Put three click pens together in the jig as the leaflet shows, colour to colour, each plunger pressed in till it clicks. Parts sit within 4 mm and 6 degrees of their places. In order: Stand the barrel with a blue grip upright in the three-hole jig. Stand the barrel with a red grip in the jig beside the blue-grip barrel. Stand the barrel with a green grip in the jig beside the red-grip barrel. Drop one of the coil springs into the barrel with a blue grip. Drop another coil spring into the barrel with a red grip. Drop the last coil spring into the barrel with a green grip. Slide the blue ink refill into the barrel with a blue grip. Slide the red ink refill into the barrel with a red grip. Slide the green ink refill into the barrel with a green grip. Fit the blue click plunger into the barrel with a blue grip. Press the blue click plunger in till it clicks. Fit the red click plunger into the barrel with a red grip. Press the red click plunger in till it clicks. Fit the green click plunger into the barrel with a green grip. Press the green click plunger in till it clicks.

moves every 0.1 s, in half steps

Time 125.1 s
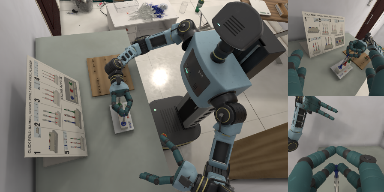C562 R501666317527506404404501473000t518494631i519507631m481510632r481491632e521690433 L529641270421530554545468584111t519566631i519434631m481434631r481566631e604691260

R501512502
R501512502
R502512504
hold
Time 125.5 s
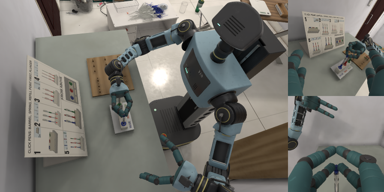C562 R501669317527506404404501473000t518494631i519507631m481510632r481491632e522691433 L529641270421530554545468584111t519566631i519434631m481434631r481566631e604691260

hold
hold
hold
hold
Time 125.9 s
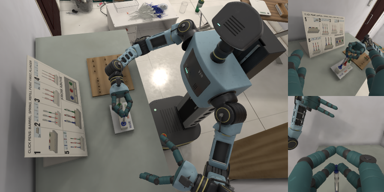C562 R501669317527506404404501473000t518494631i519507631m481510632r481491632e522691433 L529641270421530554545468584111t519566631i519434631m481434631r481566631e604691260

Rt500500499i500499499m500496498r500504498
Rt500495500i500504500m500501499r500498499
Rt500491500i500508500m500505499r500494499
Ri500508501m500506500r500493500
Rm500505500r500494500
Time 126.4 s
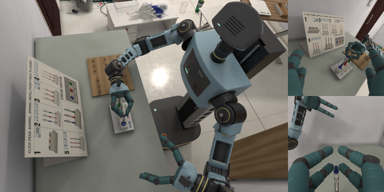C562 R501669317527506404404501473010t518486631i519513631m481513631r481487631e522691433 L529641270421530554545468584111t519566631i519434631m481434631r481566631e604691260

Rr500497500
Rt500499500i500502500
hold
R503490501505500502500
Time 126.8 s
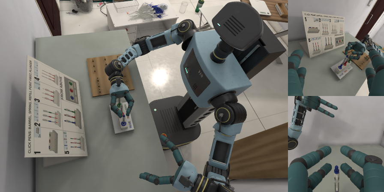C562 R501669317527506404404501473015t518484631i519516631m481516631r481484631e522691433 L529641270421530554545468584111t519566631i519434631m481434631r481566631e604691260

R504480500511498503500
R509472500516498505500
R515472499516500505500
R513482500513500504500e481466507
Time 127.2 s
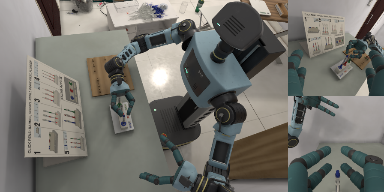C562 R502666317527514405404500473016t518484631i519516631m481516631r481484631e519686433 L529641270421530554545468584111t519566631i519434631m481434631r481566631e604691260

R510490502
R504496503
R502498504500500500500
hold
hold
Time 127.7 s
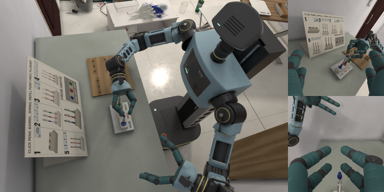C562 R503665317527518405404500473016t518484631i519516631m481516631r481484631e517683434 L529641270421530554545468584111t519566631i519434631m481434631r481566631e604691260

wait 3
R502498504
hold
hold
R509500504
R516504505
R516508505
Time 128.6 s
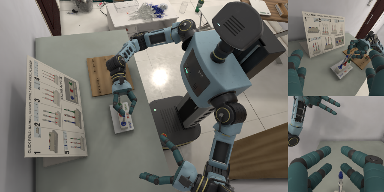C562 R504665317527518405404500473016t518484631i519516631m481516631r481484631e518684435 L529641270421530554545468584111t519566631i519434631m481434631r481566631e604691260

R513510504
R506512503
R504512503
R504514503
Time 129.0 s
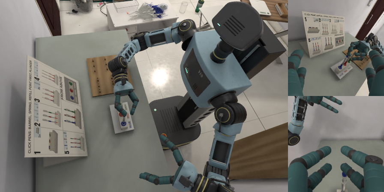C562 R506667318527518405404500473016t518484631i519516631m481516631r481484631e518685436 L529641270421530554545468584111t519566631i519434631m481434631r481566631e604691260

R504514503
R501516502
R499518503
R498518501
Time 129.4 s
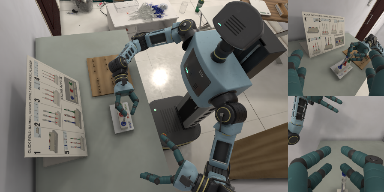C562 R506668318527517405404499473016t518484631i519516631m481515631r481484631e519686436 L529641270421530554545468584111t519566631i519434631m481434631r481566631e604691260

hold
hold
R500508500
R500502500
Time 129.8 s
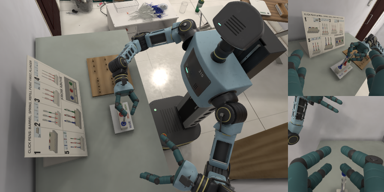C562 R506668318527517405404499473016t518484631i519516631m481515631r481484631e519686436 L529641270421530554545468584111t519566631i519434631m481434631r481566631e604691260

R500494500
R502484504m500502501
R500470513
R497458529505504497500
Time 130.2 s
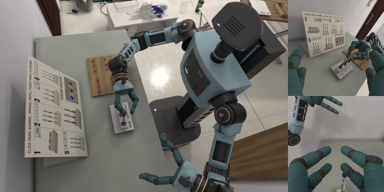C562 R506665319527518405404500473016t518484631i519516631m481517631r481484631e518684436 L528641270421530554545468584111t519566631i519434631m481434631r481566631e604691260

R490462559513514491500m500500501
R482474592526524484500m500499500
R477492620537536476500
R475506635548544471500
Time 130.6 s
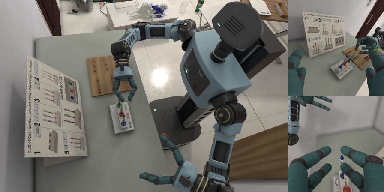C562 R502661334514531406401512489016t518484631i519516631m481516632r481484631e517677449 L529641270421530554545468583111t519566631i519434631m481434631r481566631e604691260

R473520640555550467500
R471528641559552465500
R470536642559552465500
R469542640560552464500
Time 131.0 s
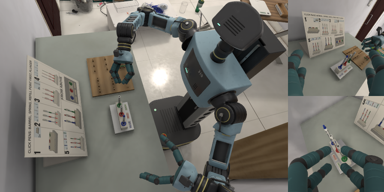C562 R496667358496560420408529526016t518484631i519516631m481516631r481484631e522665466 L529641270421530554545468583111t519566631i519434631m481434631r481566631e604691260

R470548637560554464500
R469550635560554464500
R470554635560554464500
R470560633560552464500
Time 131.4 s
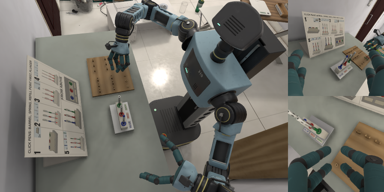C562 R489677381490585448428530563016t518484631i519516631m481516631r481484631e526659473 L529641270421530554545468584111t519566631i519434631m481434631r481566631e604691260

R470566630560552464500
R470570626561552466500
R472574620561552466500
R474578610558550468500
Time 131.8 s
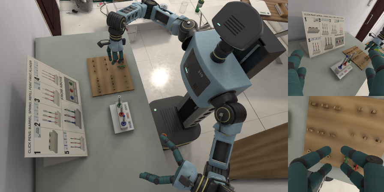C562 R484689403498598482457515589016t518484631i519516631m481516631r481484631e526657474 L529641270421530554545468584111t519566631i519434631m481434631r481566631e604691260

R478580592547540473500
R484576574534528483500
R491564548520516490500
R496548527
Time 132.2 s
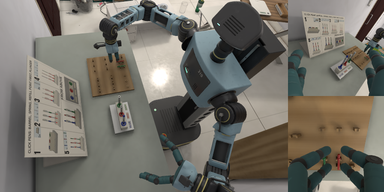C562 R481702415507600500473502596016t518484631i519516631m481516631r481484631e526660473 L529641270421530554545468584111t519566631i519434631m481434631r481566631e604691260

R499528512
R502512504503500501500
hold
hold
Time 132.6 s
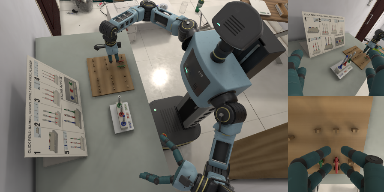C562 R480704416507600501473500596016t518484631i519516631m481516631r481484631e526660473 L529641270421530554545468584111t519566631i519434631m481434631r481566631e604691260

hold
hold
hold
R500498500
hold
hold
R502500499
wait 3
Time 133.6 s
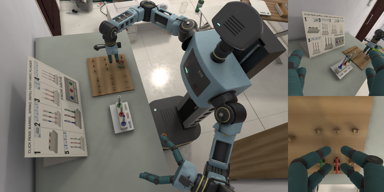C562 R480704416506600502473500596016t518484631i519516631m481516631r481484631e526660473 L529641270421530554545468584111t519566631i519434631m481434631r481566631e604691260

R502506504
R502514504
R502524504
R501530502
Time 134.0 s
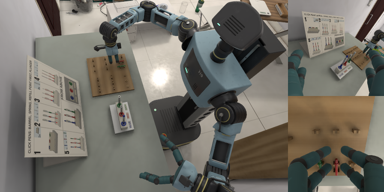C562 R480706416507600502473500596016t518484631i519516631m481516631r481484631e526661473 L529641270421530554545468584111t519566631i519434631m481434631r481566631e604691260

R501530502
R503526501e500500500
R503516501500500500500
hold
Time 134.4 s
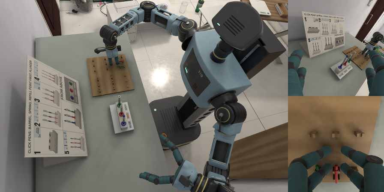C562 R480711416507600502473500596016t518484631i519516631m481516631r481484631e526662473 L529641270421530554545468584111t519566631i519434631m481434631r481566631e604691260

hold
hold
Rt500504500i500495500m500494500r500505500
hold
Rt500504500i500495500m500494500r500505500
